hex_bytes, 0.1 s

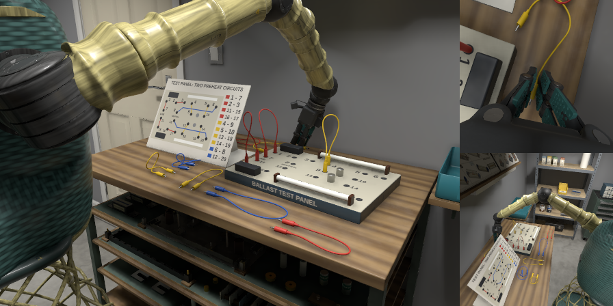R 254 392 1256, -29 93 24, 63 -1 78, 11. Base. Camera 441, -1 33 95, 100 2 0

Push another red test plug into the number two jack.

6E180E7968017E5800FF6800800800
